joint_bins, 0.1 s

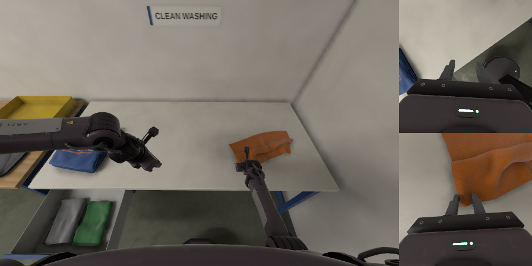R joints 8 0 2 62 5 -41 -12, 564 -257 818, 48 -7 -88, 7 -99 12, 31. L joints 107 56 -125 127 -53 -21 110, 442 185 1103, 35 -11 -93, -65 -74 -16, 50. Torso joints 937. Base. Head 0 50. Camera 132 2 1644, 64 0 -77, 0 -100 0

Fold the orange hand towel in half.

128 128 129 127 127 128 128 49 128 128 128 128 128 128 128 116 128 128 128 128 128 128
